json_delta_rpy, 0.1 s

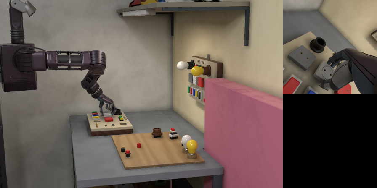R 492 0 60, 0 0 -100, 98 -21 0, 38, tips 14 12 105, 20 63 105, 5 63 105, -9 36 47, -18 35 43. Base. Camera -164 -2043 564, 38 91 -18, 92 -39 -2

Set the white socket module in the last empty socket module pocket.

{"arm": {"position": {"x": 0.1, "y": -0.1, "z": 0.4}, "grip": 0.50, "thumb": {"thumb_x": 0.0, "thumb_y": -3.1, "thumb_z": 0.0}, "index": {"index_x": -0.1, "index_y": 2.3, "index_z": 0.2}, "middle": {"middle_x": 0.1, "middle_y": 2.2, "middle_z": 0.2}}}
